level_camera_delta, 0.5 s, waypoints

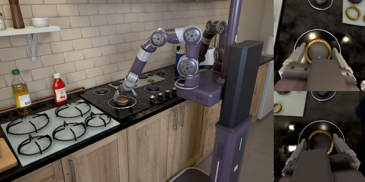R 376 566 1709, -49 79 36, 60 0 80, 91. L -109 567 1288, -35 79 50, 83 0 56, 90. Base. Camera 1523, -1 38 93, 100 2 0

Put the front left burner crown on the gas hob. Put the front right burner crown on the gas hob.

R494505501493500491503 L496505504491500493504 B500500500
